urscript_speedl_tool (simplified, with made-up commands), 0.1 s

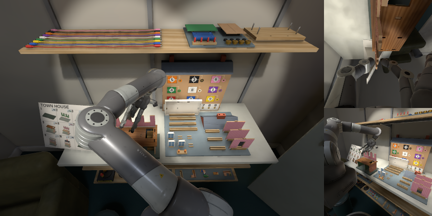R -188 637 604, -57 82 -9, 3 -9 -100, 18, tips 0 -22 176, 30 125 157, 0 20 178, -30 124 157. Base. Camera 889, 0 70 72, 100 0 0

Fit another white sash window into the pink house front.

speedl(in_tool([0.100, -0.006, -0.131, 0.00, 0.00, 0.00]), a=5)
rq_move(214)
set_thumb([0.000, 0.000, 0.000])
set_index([0.000, 0.000, 0.000])
set_middle([0.000, 0.000, 0.000])
set_ring([0.000, 0.000, 0.000])
set_base([0.000, 0.000, 0.00])
